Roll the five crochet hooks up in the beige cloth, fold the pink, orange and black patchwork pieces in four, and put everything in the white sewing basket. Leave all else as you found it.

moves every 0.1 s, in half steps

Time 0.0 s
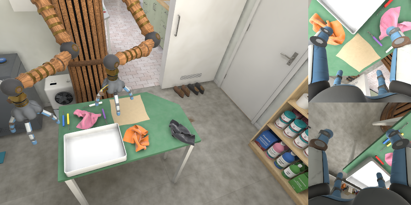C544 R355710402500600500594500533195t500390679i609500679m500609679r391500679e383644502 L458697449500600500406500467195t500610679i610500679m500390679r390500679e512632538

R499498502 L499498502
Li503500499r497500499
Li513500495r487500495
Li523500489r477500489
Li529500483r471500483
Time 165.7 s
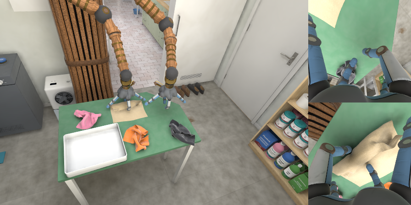C544 R471748491500600500535500406074t500453679i646500658m500547679r354500658e428605553 L545727477500600500484500599030t500525679i646500658m500475679r354500657e534618574

R497494503
R496490501
R498482501
R498476501
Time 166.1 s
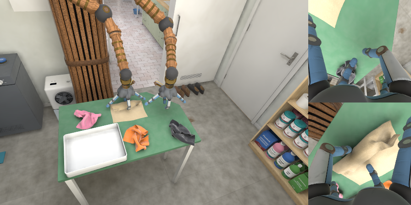C544 R471745491500600500535500406074t500453679i646500658m500547679r354500658e429603554 L545727477500600500484500599030t500525679i646500658m500475679r354500657e534618574

R498472501
R498470501
R498472501e510480499
R498476499
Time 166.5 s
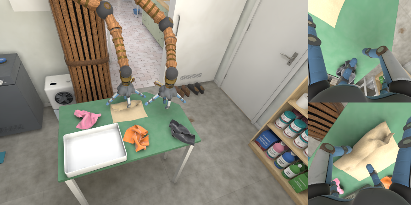C544 R471740491500600500535500406074t500453679i646500658m500547679r354500658e431599557 L545727477500600500484500599030t500525679i646500658m500475679r354500657e534618574

R498480499
R496486501
hold
hold
hold
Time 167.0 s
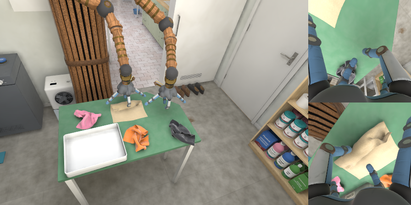C544 R471737491500600500535500406074t500453679i646500658m500547679r354500658e431597557 L545727477500600500484500599030t500525679i646500658m500475679r354500657e534618573

R493496496500502500500t500505500m500495500 L492498502t500502500m500497500
R488494487500504500500t500510500m500489500 L485498500
R481492474500508500500t500511500m500488500 L477500498
R476490465500510500500t500511500m500488500 L472500495500502500500m500499500
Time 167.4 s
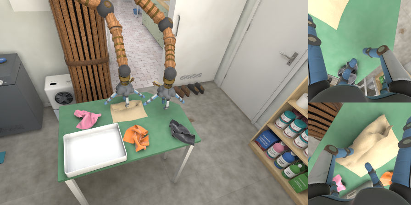C544 R469736486500600500531500405054t500463679i646500658m500537679r354500658e432596556 L541728476500600500484500599035t500527679i646500658m500473679r354500657e534619574

R473490460500510500500t500511500m500489500 L467500494500504500500
R470488458500510500500t500503499i499500501m500494498r501500500 L464500495500504500500e499502490
R467488455500512500500t500501500i500500499m500498500r500500499 L462500496500504500500
R470488456500512500500t500501500m500499500r499500499e509492464 L464500495
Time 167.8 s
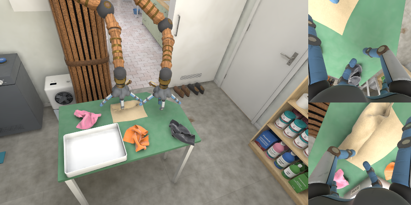C544 R464735478500600500524500403040t500469678i645500658m500529678r356500659e433596551 L535728475500600500487500599035t500527679i646500658m500473679r354500657e533620572

R472488458500512500500t500507498i499500501m500492497r501500501 L464502495500502500500
R474490459500510500500t500501500i503500497m500499500r499500500 L462504496
R479496462500508500500t500501500m500498500 L457506495500502500500
R487500466500506500500t500504498i501500499m500493497r504500503 L455508495500502500500
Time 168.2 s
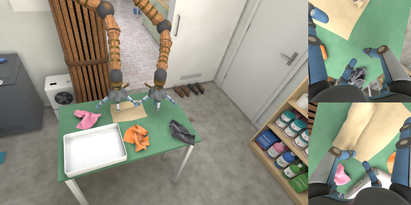C544 R459733468500600501516501401035t500472678i642499661m500527678r354500657e434595544 L526730473500600500488500599035t500527679i645499658m500473679r354500657e531622571

R494502469500504500500t500499500i503500497m500500501r501500500 L453510496i499500501
R498504469t500505498i503502497m500492497r502500502 L451512497i499503500
R502504468499506498500t500498502i508504493m500505503r497500497 L448516498i500504500e489510482
R504502468t500501500i510506492m500498499r499500500 L446516498i504505497
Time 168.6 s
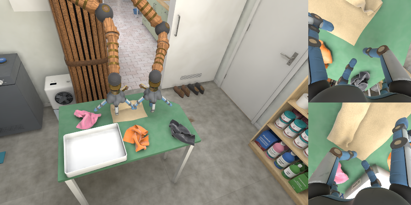C544 R457735462499600500516501401029t500475677i632491669m500523677r355500659e433597539 L518732471499600500485500599035t500527679i634490667m500473679r354500657e529625569

R505500465499508498500t500497502i512505490m500506502r499500499 L444516499i510508493
R510498466499510498500i515507488r497500497 L440520500i513512490
R513498470499512496500i521513484m500504502r498500498 L442522501i519516486
R516502475i527517481 L445524504i520518485
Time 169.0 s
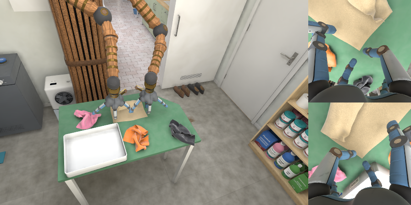C544 R455738456498600500517500402035t500473679i619485676m500527679r354500657e432600534 L511735469498600499481500598035t500527679i624483673m500473679r354500657e525629567

R520504482i533519476 L455528508i526521480
R524506487i536520473e496502464 L459532509i530523477
R527506491i540521469 L466534511i533525474
R527506493i542522466 L468532511i535526471
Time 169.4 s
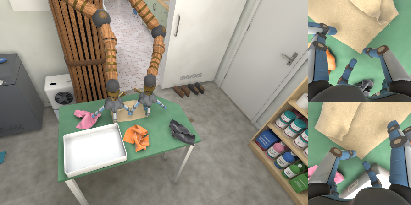C544 R454743455498600499519499402035t500472679i623487674m500528679r354500657e430603530 L510740469497600499479500598035t500527679i622483674m500473679r354500657e523631567

R528500495503518495500i543522463 L466526511i536528470
R529494494i539522462 L464520512i538528467
Ri539521461 Li538529465
Ri541518458 Li538531466
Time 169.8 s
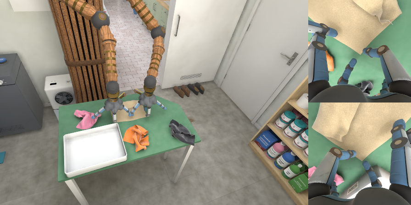C544 R454745455498600499520500402035t500472679i629493671m500528679r354500657e429605529 L510742469497600499477501597035t500527679i624483673m500473679r354500657e522632566

R531482494i540518458 Li537533466
Ri539518459 Li536534466
Ri537519460 L458512511i536535466
R534480495503518495500i537518460 L459512511504526491500
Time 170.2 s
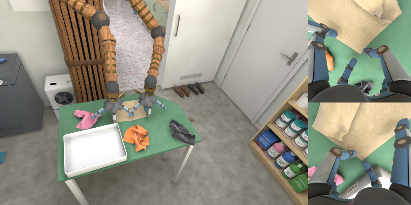C544 R453745455498600499521499402035t500472679i634496667m500528679r354500657e429605529 L510741469497600498476501597035t500527679i625483672m500473679r354500657e522632566

R534480495503516495500i535518461 L459512511504524491500i535536467
R532482496503512495500i534517461 L461510510504520491500
R530482496503508495500i536516460 L466510511504514491500
R526482497503504495500 L469508508502512491500
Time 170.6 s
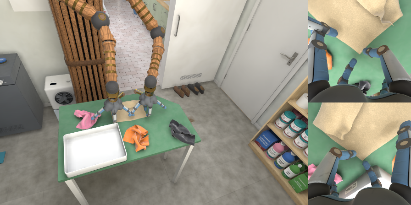C544 R453745454498600499526500404035t500472679i637504665m500528679r354500657e429606530 L511741469497600499470500596035t500527679i629490671m500473679r354500657e521633567

R524482498503502495500 L471508508502510493500i531532468
R524484498503502495500i532509460 L473508507504508493500
R522484498503500495500 L473508507504506491500i526521471
R520486499503500497500i526505466 L474508505501506489500i522517474e498502486
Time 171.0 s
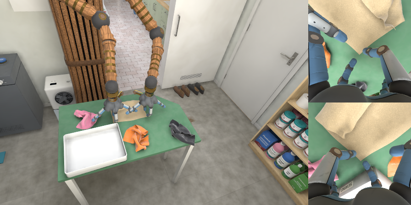C544 R454745455500600499536499407035t500472679i657509645m500528679r354500657e429606531 L510742469496600499463499593035t500527679i645511657m500473679r354500657e519634567

R507490496504500499500i515502477 L485504506501502489500i516511478e502500491
R508492498504498501500i513500480e502496477 L487502506500500492500i512505483
R508494500502496501500i515498477e501496479 L486502504500498492500i511499485
R509494502502494501500i511496484 L488500503498494494500i505497492
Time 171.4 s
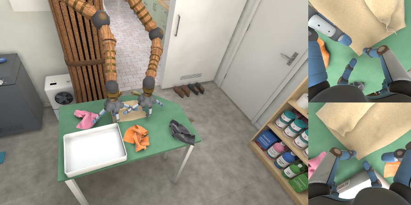C544 R455744454501600499543499410035t500472679i658513644m500528679r354500657e429605530 L509743469498600501457499590035t500527679i656520644m500473679r354500657e518635566

R507496502502490501500i513494482 L488500501499490496500i504495494
R503496503502488501500i500492501 L490500501499488496500i497490505
R503496503500488500500i492491509 L492500500499488498500i493487510
R503498503500490500500i490492511 L494500502499492498500i492488510
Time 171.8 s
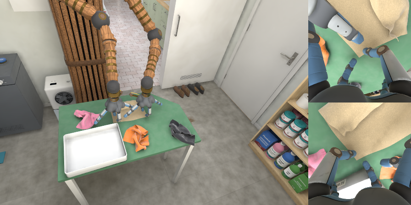C544 R457743454500600500552500415035t500472679i653504651m500528679r354500657e429605530 L507743469500600500448500585035t500527679i651509653m500473679r354500657e516637567

R501498502500494500500i491495509 L497500503500494500500i495492505
Ri495497505 L497498503i496493504
hold
hold
L498498501
